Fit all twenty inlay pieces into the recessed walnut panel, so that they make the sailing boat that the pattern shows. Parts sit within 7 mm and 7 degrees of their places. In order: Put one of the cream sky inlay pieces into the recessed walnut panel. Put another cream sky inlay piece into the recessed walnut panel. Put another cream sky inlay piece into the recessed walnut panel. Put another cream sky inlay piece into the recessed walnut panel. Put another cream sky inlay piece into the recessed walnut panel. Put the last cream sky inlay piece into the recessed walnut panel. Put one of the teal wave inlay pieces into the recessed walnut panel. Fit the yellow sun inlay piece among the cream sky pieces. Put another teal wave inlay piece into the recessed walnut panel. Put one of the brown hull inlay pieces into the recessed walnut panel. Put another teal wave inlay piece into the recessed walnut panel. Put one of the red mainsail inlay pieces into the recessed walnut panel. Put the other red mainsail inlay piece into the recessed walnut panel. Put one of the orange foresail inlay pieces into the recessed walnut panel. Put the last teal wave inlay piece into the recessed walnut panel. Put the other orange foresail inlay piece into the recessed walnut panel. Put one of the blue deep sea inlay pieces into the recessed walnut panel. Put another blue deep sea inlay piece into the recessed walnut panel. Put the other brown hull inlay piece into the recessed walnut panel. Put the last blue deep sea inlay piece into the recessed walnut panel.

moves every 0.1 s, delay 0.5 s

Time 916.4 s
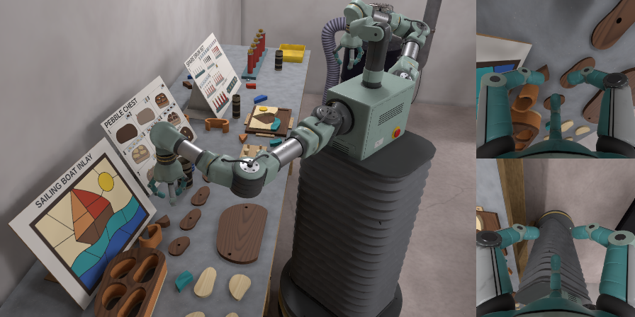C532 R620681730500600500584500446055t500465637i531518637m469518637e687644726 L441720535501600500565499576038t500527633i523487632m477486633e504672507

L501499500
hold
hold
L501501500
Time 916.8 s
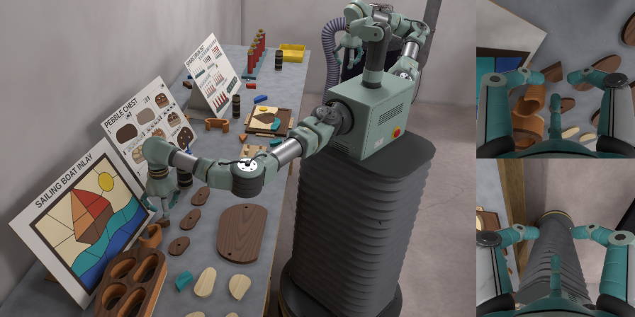C532 R620681730500600500584500446055t500465637i531518637m469518637e687644726 L439725533500600500564500577038t500527633i523487632m477486633e504672508

L501504499
L501507499500499500500
L501509499
L501510499e499504501
L502510499e500505500
L502508500
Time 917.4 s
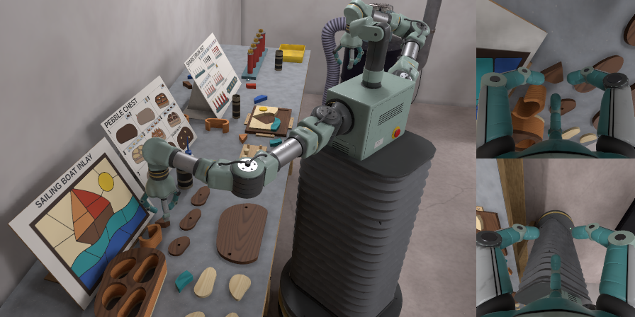C532 R620681730500600500584500446055t500465637i531518637m469518637e687644726 L439726533500600500564500577038t500527633i523487632m477486633e504673508

L502505500
hold
hold
hold
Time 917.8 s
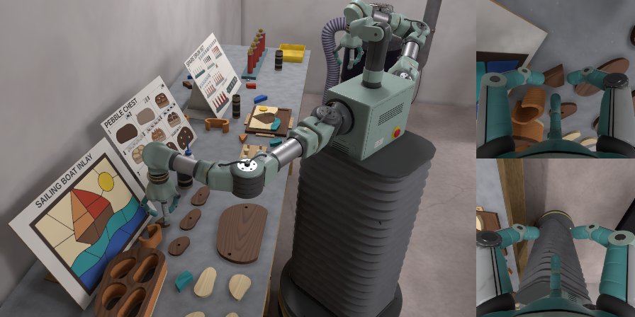C532 R620681730500600500584500446055t500465637i531518637m469518637e687645726 L438730532500600500563500577038t500527633i523487632m477486633e504674508

hold
hold
Lt500493500i496502500m505503500
hold
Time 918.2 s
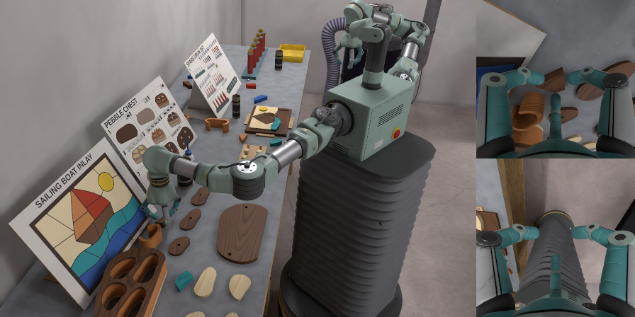C532 R620681730500600500584500446055t500465637i531518637m469518637e686645726 L439732532500600500563500577038t500527633i523487632m477486633e505674507

Li496502500m505503500
Lt500497499i496502500m505503499
Lt500502499i499501499m501501499
Lt500500498i496502497m504502497
Lt500498498i494503496m506503496
hold
Lt500497499m504502498
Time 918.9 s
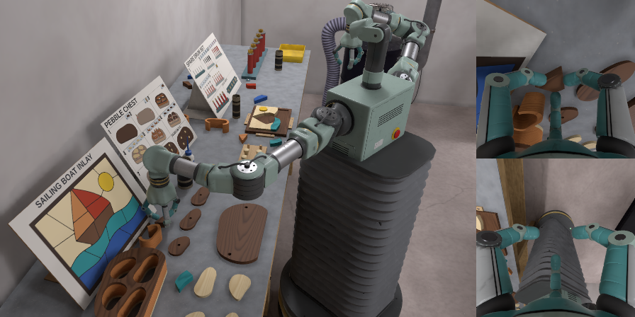C532 R620681730500600500584500446055t500465637i531518637m469518637e686645726 L439732532500600500563500577028t500521633i520488633m481489633e505674507

hold
hold
hold
hold
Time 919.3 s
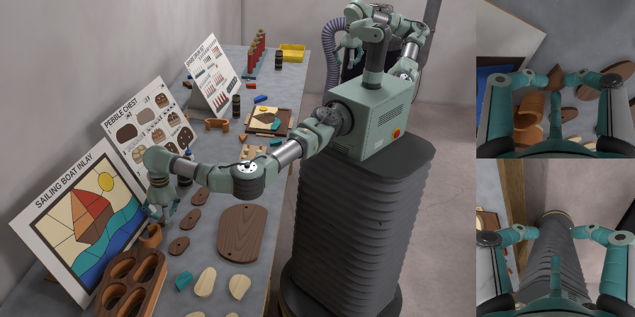C532 R620681730500600500584500446055t500465637i531518637m469518637e686645726 L439732532500600500563500577025t500521631i518490631m484491631e505674507

hold
Li497502499m503502499
L501497500t500498499
L501491500m503501499
L501481500i498501499m502501499
L503463502t500499500
L509451507
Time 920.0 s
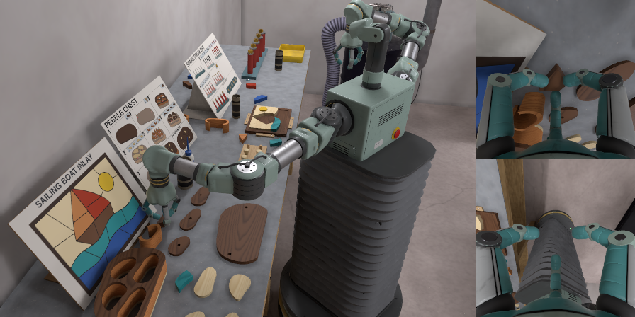C532 R620681730500600500584500446055t500465637i531518637m469518637e686645726 L439732532500600500563500577024t500521632i518489631m484491631e505674507

L524457523
L539471539499499500500e506502495
L550485551e507506495
L553490555500499500500e502507499
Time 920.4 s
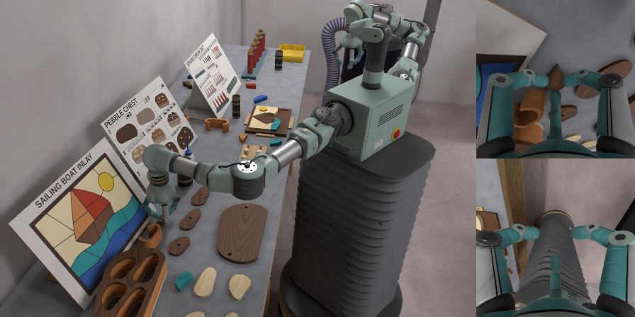C532 R620681730500600500584500446055t500465637i531518637m469518637e686645726 L439728532500600500563500577024t500521632i518490632m484491632e504673507

L553492557i499501499
L552494558501499499500
L551495559500498499500
L550496561
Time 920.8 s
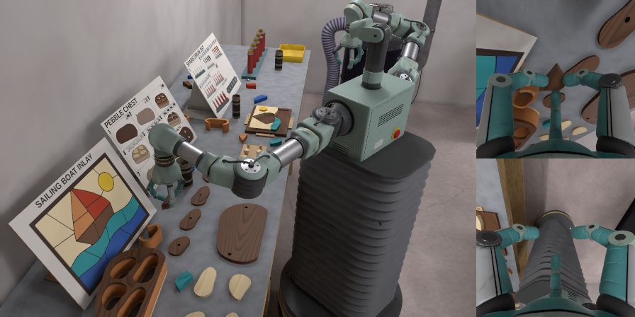C532 R620681730500600500584500446055t500465637i531518637m469518637e686645726 L450715544499600499563501578024t500521632i518490632m484491632e506673506

L549498561
L547500562501499499500t500499499
L546501563
L545502564501498499500e465474552
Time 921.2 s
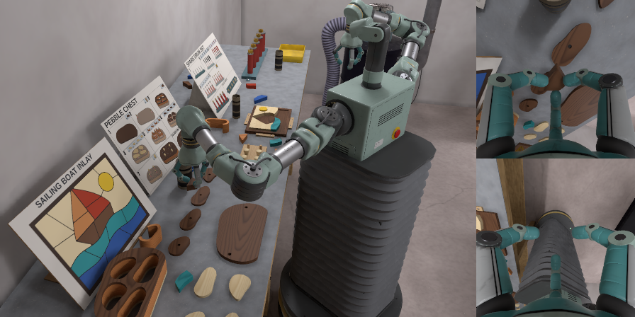C532 R620681730500600500584499446055t500465637i531518637m469518637e687645726 L466713562499600499562501578024t500521632i518490632m484491632e504673508

L544503565
L542503565501498499500
L541503566
L540503567
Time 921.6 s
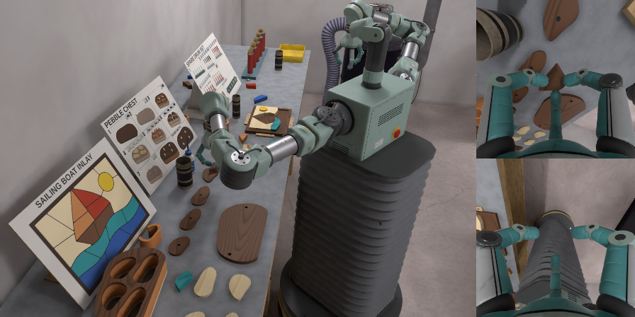C532 R620681730500600500584500446055t500465637i531518637m469518637e687644726 L483712584499600499561502579024t500521632i518490632m484491632e494667519

L539503568501499499500
L538504569
L536503570501498499500
L535503570
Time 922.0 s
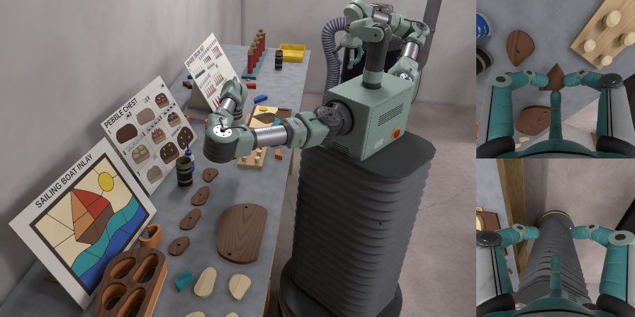C532 R620681730500600500584500446055t500465637i531518637m469518637e687645726 L498714607499600498559502580024t500521632i518490631m484491632e482658543

L533503569
L531503569501499500500
L529503570
L527504570501499500500
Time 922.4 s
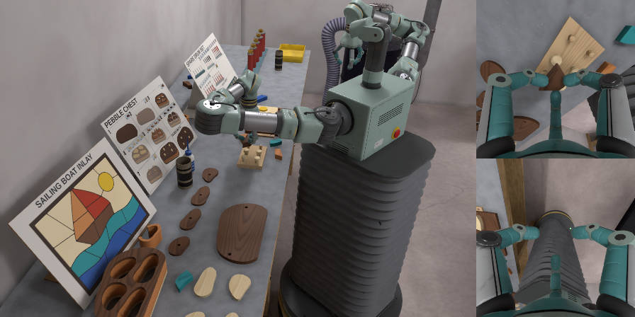C532 R620681730500600500584500446055t500465637i531518637m469518637e687645726 L511715632499600498559502581024t500521632i518490631m484491632e477655576

L525505568501499500500
L523507565501498500500
L518511554
L514514543
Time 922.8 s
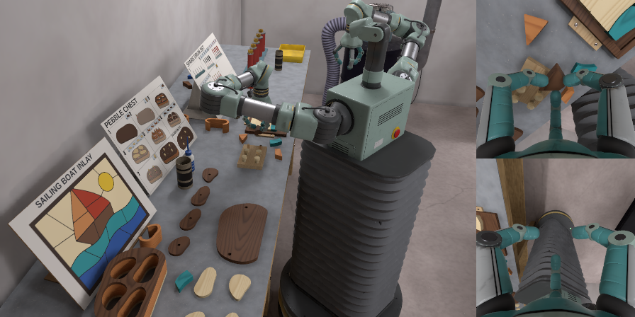C532 R621681730500600499584500446055t500465637i531518637m469518637e687645726 L522716657500600498557501582024t500521632i518490631m484491632e482655605

L508512528i498500500
L505509517
Lm501501499
hold
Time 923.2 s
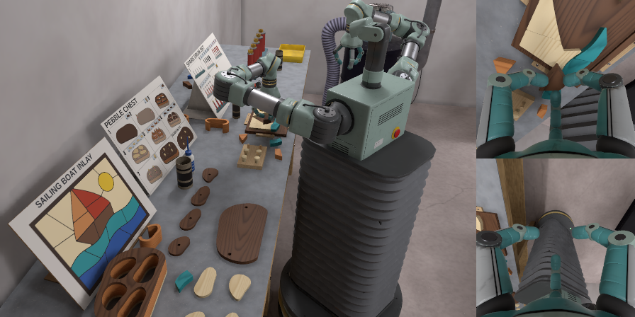C532 R621681730500600499584500446055t500465637i531518637m469518637e687645726 L533720685500600498555502583024t500521632i518490631m484491632e493657627

L499499499
L500499499501500500500
hold
hold
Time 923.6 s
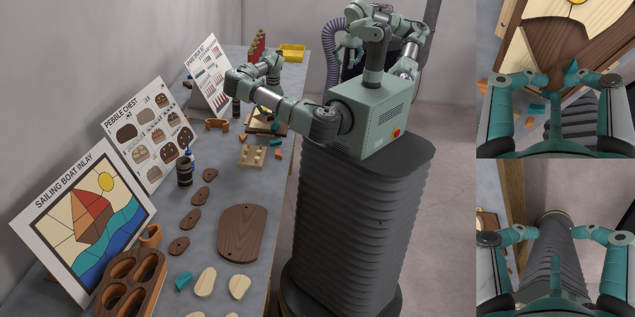C532 R621681730500600499584500446055t500465637i531518637m469518637e687644726 L535723693500600498555501583024t500521632i518490632m484491632e498659634

hold
Li499501499
L499498497
hold
L499498497
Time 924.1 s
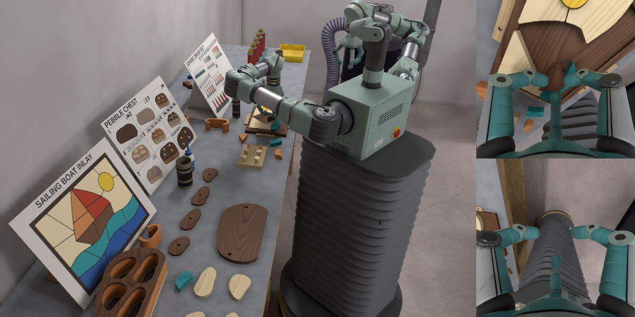C532 R621681730500600499584500446055t500465637i531518637m469518637e687645726 L535724693500600499555500583024t500521632i518489632m484491632e498660634

hold
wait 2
L500500499501500501500
L500502499502500501500
L500503499502500501500
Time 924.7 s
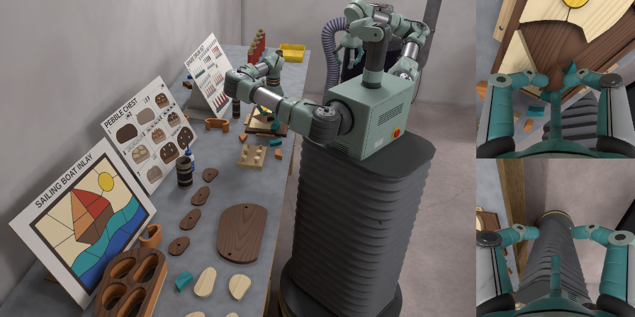C532 R621681730500600499584500446055t500465637i531518637m469518637e687645726 L535724693500600499555500583024t500521632i518490632m484491632e498659633

L500504499501500501500
L500505499
L501507499
L500508498
L500507497
L500506497
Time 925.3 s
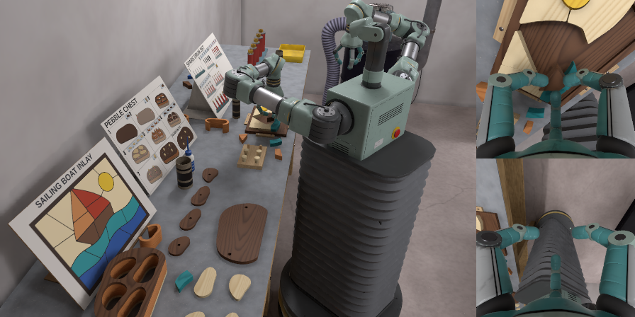C532 R621681730500600499584500446055t500465637i531518637m469518637e687645726 L535725693499600501555500583024t500521632i518490632m484491632e498660633

L500506497
L500504498
L500502498
hold
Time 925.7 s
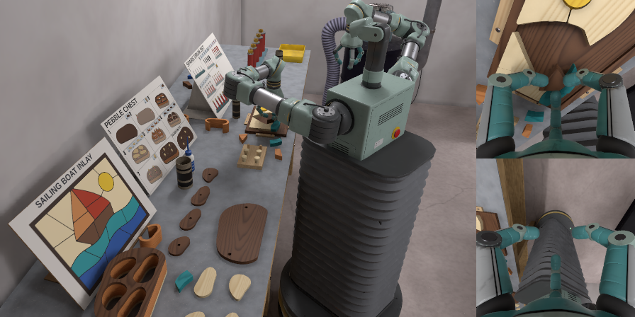C532 R621681730500600499584500446055t500465637i531518637m469518637e687645726 L535728693498600501555500583024t500521632i518490632m484491632e498662633

hold
Lm501500500
Lt500500501i499500500m500500501
Lt500502500i501499500m499499500
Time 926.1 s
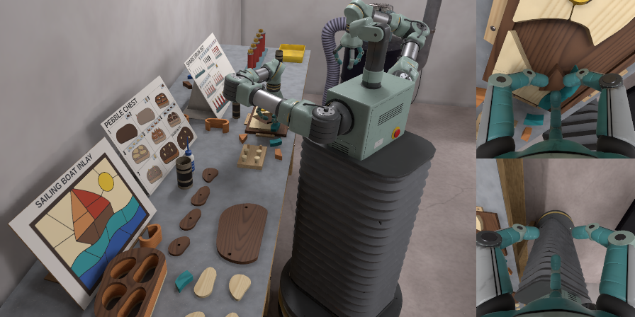C532 R621681730500600499584500446055t500465637i531518637m469518637e687645726 L535730693498600501555500583024t500521632i518490632m484491632e497663633

Li502499500m498499500
hold
L500499499m497499500
L500498499m498499500
L500496499t500500501i500500501m498499501
L500493498
L500490498
L500491498
hold
L500497499
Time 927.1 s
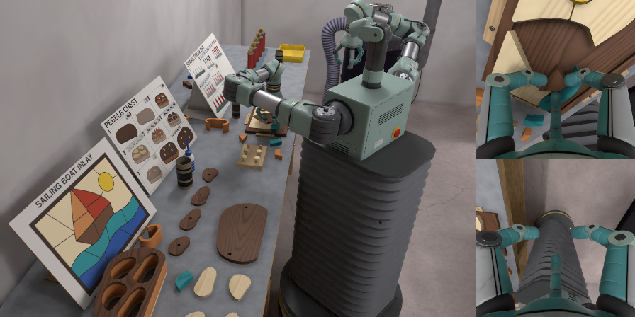C532 R621681730500600499584500446055t500465637i531518637m469518637e687645726 L535730693498600501555500583029t500523632i520489632m481489632e497663633

hold
hold
hold
L497493493t500506500i505497500m495497500
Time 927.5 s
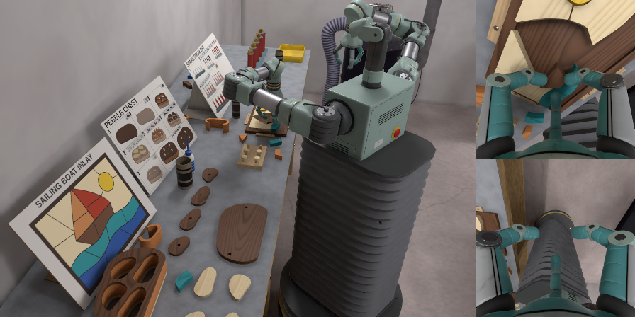C532 R621681730500600499584500446055t500465637i531518637m469518637e687645726 L535727693498600501555500583030t500523633i520489633m480489633e497662633

L494488484500498500500
L486486467501496500500
L479488451500494500500
L472491437500492500500
L469494430500491500500
